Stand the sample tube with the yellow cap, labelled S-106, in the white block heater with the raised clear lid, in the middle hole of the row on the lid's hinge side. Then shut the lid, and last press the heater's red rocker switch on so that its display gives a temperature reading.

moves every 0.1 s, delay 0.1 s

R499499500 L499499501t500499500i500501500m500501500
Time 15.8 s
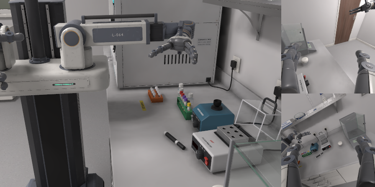C522 R435535389597518517508540409126t500425646i512574647m488574647e372528403 L532558479468522408406501533126t500575645i512426647m488426647e526545534

L503502505500498494500t500491500i500509500m500509500
L509508512500496485500t500488500i500512500m500512500
L514513519501494478500t500489500i500511500m500511500
L517515523502494474500t500492500i500511500m500511500
L518517525503494471500t500493500i500511500m500511500
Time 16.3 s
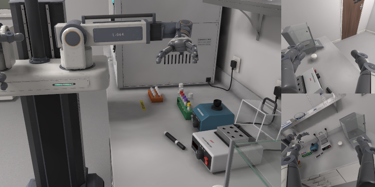C522 R435535389597518517508540409126t500425646i512574647m488574647e372528403 L537562485479529406406522527107t500563646i512439647m488439647e525545538

L518518526505495469500t500494500i500511500m500511500
L518519526507497468500t500494500i500511500m500511500
L518520527509499468500t500494500i500511500m500511500
L517521527511501469500t500493500i500511500m500511500
L516521527512502470500t500492500i500511500m500511500
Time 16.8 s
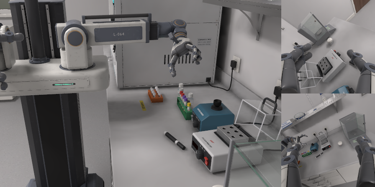C522 R435535389597518517508540409126t500425646i512574647m488574647e372528403 L547573499504544410430566529080t500553646i512455647m488455647e520546547

L515521527514504471500t500491500i500512500m500512500
L514521528515505472500t500491500i500512500m500512500
L513521528516506473500t500491500i500511500m500511500
L512522528517508473500t500490500i500506500m500506500
L511523528519510474500t500489500i500504500m500504500
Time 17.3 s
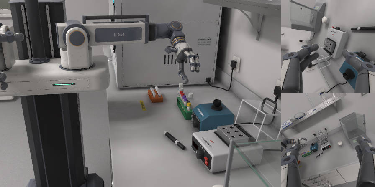C522 R435535389597518517508540409126t500425646i512574647m488574647e372528403 L555585514523559422472580552051t500540646i512472647m488472647e517548553

L510523529520511476500t500488500
L507523529520512478500t500496499i500505499m500505499
L505524529521513479500t500491497i500509498m500509498
L503524528521514480500t500497500i500500499m500500499
L502525528522515481500i500497500m500497500
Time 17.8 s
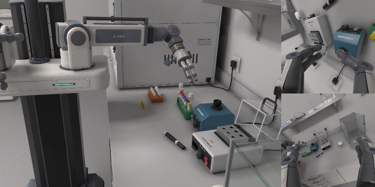C522 R435535389597518517508540409126t500425646i512574647m488574647e372528403 L560598529535572439517559579030t500527645i512479646m488479646e515552557

L500526526522517483500
L497528524523518485500i500498501m500498501
L496529521522519487500
L495529518520519489500
L496526515517517492500
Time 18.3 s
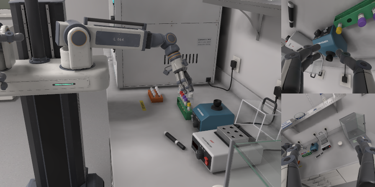C522 R435535389597518517508540409126t500425646i512574647m488574647e372528403 L560613542539581457555517582034t500526646i512475647m488475647e512559559

L496523512513513494500
L497515508508508497500
L498506504503503499500
hold
hold
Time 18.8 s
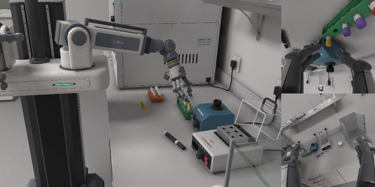C522 R435535389597518517508540409126t500425646i512574647m488574647e372528403 L558622547539585464568500573034t500526646i512475647m488475647e512565559

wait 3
L499498500
hold
L499498500
hold
hold
L503510498t500499500
L506520496t500495498i500503499m500503499
L506523496t500497500i500503500m500503500
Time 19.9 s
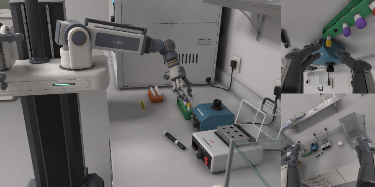C522 R435535389597518517508540409126t500425646i512574647m488574647e372528403 L559623546539585464568500573034t500526646i512475647m488475647e512566559

L504517498t500496499i500503499m500503499
L501509499t500500501i500501500m500501500
hold
L499500500
hold
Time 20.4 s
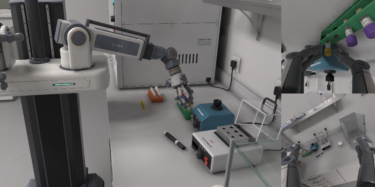C522 R435535389597518517508540409126t500425646i512574647m488574647e372528403 L561631545539585464568500573028t500523646i512478646m488478646e514572558

hold
hold
Lt500494499i500504500m500504500
hold
Lt500494499i500504500m500504500
Lt500495500i500504500m500504500
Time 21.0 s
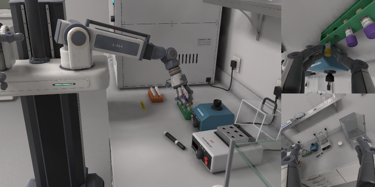C522 R435535389597518517508540409126t500425646i512574647m488574647e372528403 L561631545539585464568500573021t500519645i512481646m488481646e514572558

Li500504500m500504500
Lt500496500i500504500m500504500
Lt500496500i500504500m500504500
Lt500501500i500504500m500499500
Lt500501500i500504500m500499500
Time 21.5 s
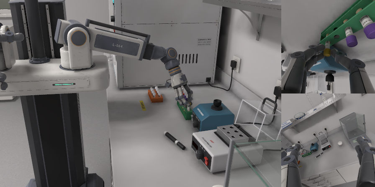C522 R435535389597518517508540409126t500425646i512574647m488574647e372528403 L561631545539585464568500573011t500514646i512487646m488484647e514572558

Li500504500
Li500504500
Li500505500
Lt500499500i500501500m500501500
Lt500495498i500502499m500503499
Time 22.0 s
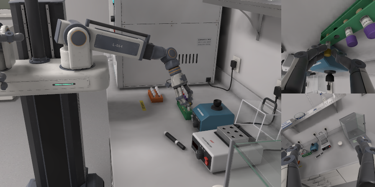C522 R435535389597518517508540409126t500425646i512574647m488574647e372528403 L561631545539585464568500573011t500515646i512491647m488483647e514572558

Lm500504499
Li500502499
Lt500497499
Lt500496499i500503499m500504499
Lm500505499
Lt500495498
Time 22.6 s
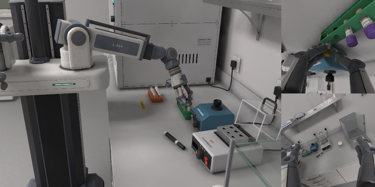C522 R435535389597518517508540409126t500425646i512574647m488574647e372528403 L561631545539585464568500573008t500513645i512492646m488485646e514572558

Lm500505498
L500493500t500494498i500503499m500506498
L500483500
L499474500
L499469500i500503499
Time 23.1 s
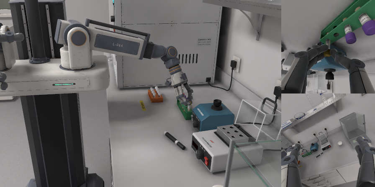C522 R435535389597518517508540409126t500425646i512574647m488574647e372528403 L561628545539585464568500573007t500512645i512492646m488485647e514570558

L499462500t500494498m500507498
L500455500i500503499
L501450497
L503448492t500493497m500509497
L508455481
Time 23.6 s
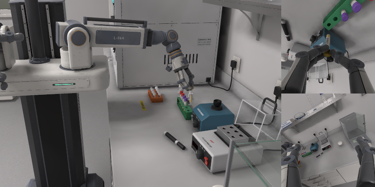C522 R435535389597518517508540409126t500425646i512574647m488574647e372528403 L561608545539585464568500573005t500512645i512495645m488485647e513554558

L514468468
L518481457500499500500
L519492452500498500500
L518497449500496500500t500496498i500499500m500508497
L516499448501494500500t500495498
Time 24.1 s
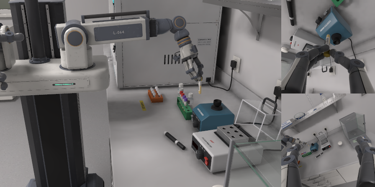C522 R435535389597518517508540409126t500425646i512574647m488574647e372528403 L568593527539585465567500574005t500512645i512495645m488485647e519542544

R499499501 L514499448501492500500
L513499448501491500500
L513499448501491501500
L513499448502491501500
L513500449502490501500
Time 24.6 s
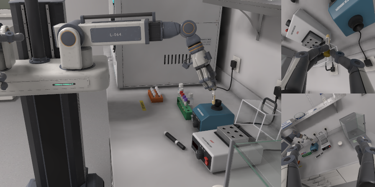C522 R435535389597518517508540409126t500425646i512574647m488574647e372528404 L576593500542586472556499583005t500512645i512494645m488485647e525542520

L515503451501490500500
L517507456501491500500
L519512462501492500500
L519514470501492500500
L517514478501494500500
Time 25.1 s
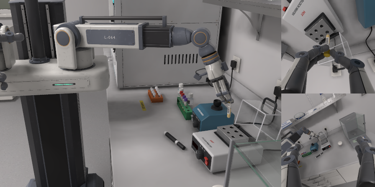C522 R435535389597518517508540409126t500425646i512574647m488574647e372528404 L585597476545587482542497591005t500512645i512494645m488485647e533544495

L511509487501496500500
L504504495
L500500500
hold
Li500499501
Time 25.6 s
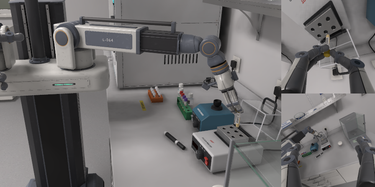C522 R435535389597518517508540409126t500425646i512574647m488574647e372528404 L590601469546588487536495593005t500512645i512494645m488485647e539548487

hold
hold
hold
L499498502t500497499i500499501m500507498
Li500498501m500506498
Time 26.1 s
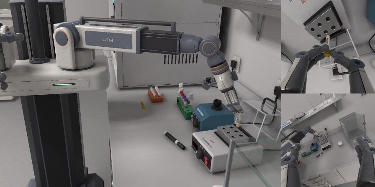C522 R435535389597518517508540409126t500425646i512574647m488574647e372528403 L590601469546588486536496593005t500512645i512494646m488485647e539548487

hold
Lt500497499i500499500
L500499500499500501500
L500500499499500503500
L500502498499500505500
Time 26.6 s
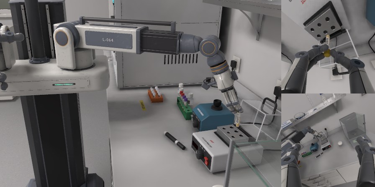C522 R435535389597518517508540409126t500425646i512574647m488574647e372528403 L590601469546588486536496593006t500513645i512493646m488485647e539547488

L501503496499500506500
L501503497499500505500
L501504498500500503500
L499505500i500501499m500505498
L499505500
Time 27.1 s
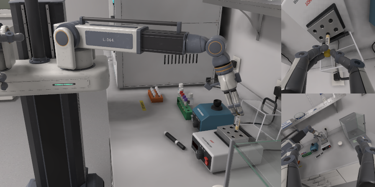C522 R435535389597518517508540409126t500425646i512574647m488574647e372528403 L591604468538591485536500593006t500513645i512493646m488485647e544548487

L499505501
L499506501
L499507501
L499508500
L499508500
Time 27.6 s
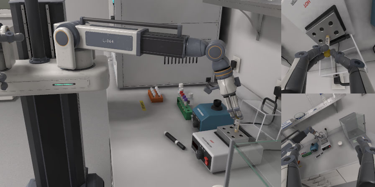C522 R435535389597518517508540409126t500425646i512574647m488574647e372528403 L591607468538591485536500593006t500513645i512494645m488485646e544551487

L499507500
L500505501
L500502501
hold
L499500500t500496498i500501500m500506498
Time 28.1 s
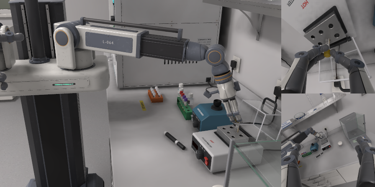C522 R435535389597518517508540409126t500425646i512574647m488574647e372528403 L591611468538591485536500593006t500513645i512494645m488485646e544554487

Lt500495498i500502500
Lt500496499m500505499
Lt500499500i500500499m500502500
Lt500501500i500498500m500499500
Lt500502500i500496500m500498500
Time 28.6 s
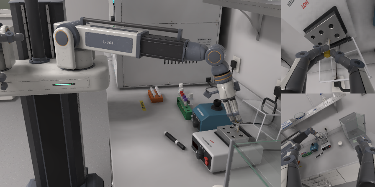C522 R435535389597518517508540409126t500425646i512574647m488574647e372528403 L591611468538591485536500593006t500513645i512495645m488485647e544554486

Lt500504500i500495501m500497500
Lt500505500i500495500m500496500
Lt500506500i500491501m500495500
Li500491501m500498500
hold
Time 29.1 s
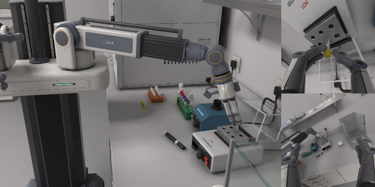C522 R435535389597518517508540409126t500425646i512574647m488574647e372528403 L591611468538591485536500593017t500518645i512488645m488480647e544554486

Lm500501500
L499497501i500498500
L496488502
L493477503499499500500
L492469503497494500500
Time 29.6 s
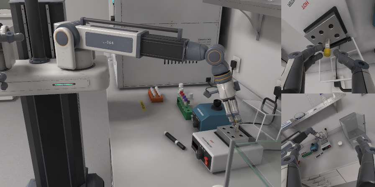C522 R435535389597518517508540409126t500425646i512574647m488574647e372528403 L590610468538591485536500593023t500521645i512481646m488480647e543553487

L494468502495488499500
L497472501492481499500
L500478500489475498500
L504482500487471498500
L506485500487470498500
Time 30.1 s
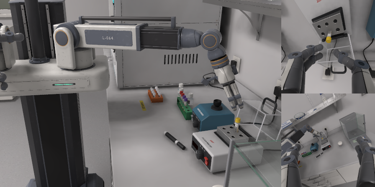C522 R435535389597518517508540409126t500425646i512574647m488574647e372528403 L589595468545588486506513599023t500521645i512481646m488480647e538542487

L509487501487470498500
L511489501487470498500
L514491502487469498500
L515493503487469497500
L517495504487469497500
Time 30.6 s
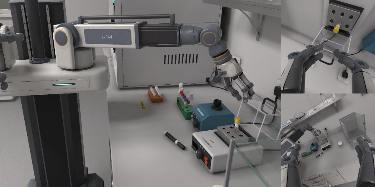C522 R435535389597518517508540409126t500425646i512574647m488574647e372528403 L594590469553584491460534585023t500521645i512481646m488480647e538540485

L518497504486469498500
L520498504486469498500
L520499505487469498500
L520499505487469497500
L521499505487470497500
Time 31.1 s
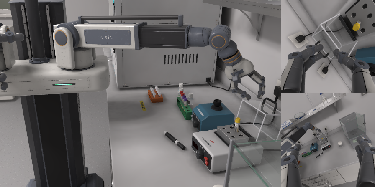C522 R435535389597518517508540409126t500425646i512574647m488574647e372528404 L604589471558581502426552542023t500521645i512481646m488480647e546541481

L521499505487470498500
L522501505487471498500
L522506505489475498500
L521511506492481498500
L517513505496489499500
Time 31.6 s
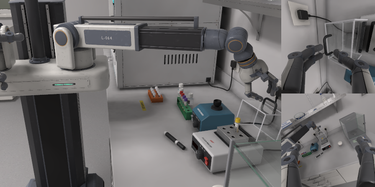C522 R435535389597518517508540409126t500425646i512574647m488574647e372528404 L616590473557581513420559488023t500521645i512481646m488480647e558542476

L512513504
L506508503
hold
hold
hold
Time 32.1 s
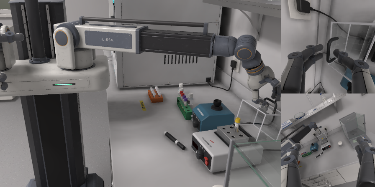C522 R435535389597518517508540409126t500425646i512574647m488574647e372528404 L622596475556581516422559479023t500521645i512481646m488480647e564547476

L499498500
hold
L499498499
hold
L499498500
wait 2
Lt500495500i500504500m500505500
L499499501
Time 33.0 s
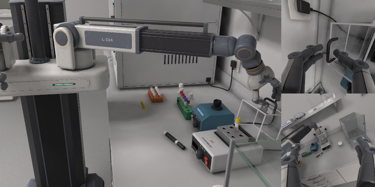C522 R435535389597518517508540409126t500425646i512574647m488574647e372528403 L622596475556581516422559479023t500521645i512481646m488480647e564546475

L500500502t500495500i500504500m500505500
L500501502t500495500i500504500m500505500
Lt500495500i500504500m500505500
L500500501t500496500i500504500m500505500
Lt500499500i500501500m500501500
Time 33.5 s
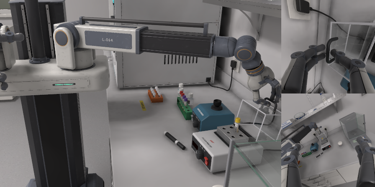C522 R435535389597518517508540409126t500425646i512574647m488574647e372528403 L622597475556581516422559479009t500513645i512486646m488487647e564547476

L499499501t500496499i500503499m500504499
L495496500500500499500t500499500i500502500m500501500
L491493498t500498499m500503499
L484490496500500498500t500495498i500503499m500505498
L477488494500500497500
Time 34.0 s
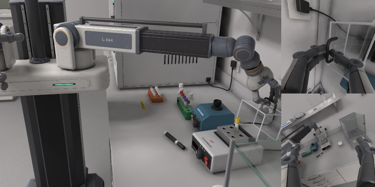C522 R435535389597518517508540409126t500425646i512574647m488574647e372528403 L620596475557580516422559479004t500510645i512489646m488490647e561546475

L469487492501500496500i500503499
L462488490501500496500t500497499
L456492489501500496500t500498499
L452497488501500495500
L451504487502499495500t500499500m500503499
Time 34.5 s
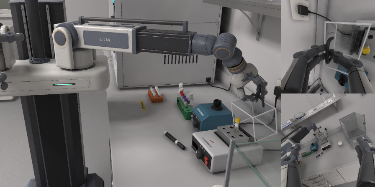C522 R435535389597518517508540409126t500425646i512574647m488574647e372528403 L604591470562577517426564480001t500508645i512490646m488491646e544545472

L452510487502499495500i500501500
L454517488502500495500m500502500
L457523489501500495500i500499500m500501500
L462527491501500495500t500499500
L468529492501500495500
